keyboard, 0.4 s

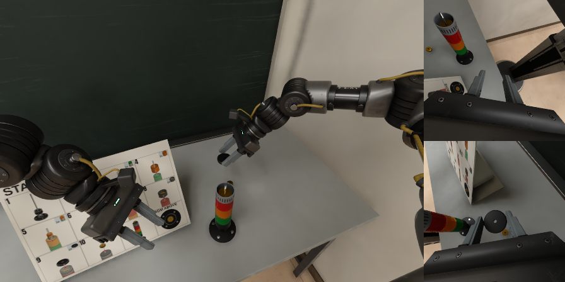R 43 475 468, -64 76 -8, -13 -1 99, 49. L -124 420 190, 63 77 -15, -22 0 -97, 40. Base. Head -17 41. Camera 660, 0 66 75, 100 0 0

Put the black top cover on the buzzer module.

R> a4 r61 s68 q11 x6
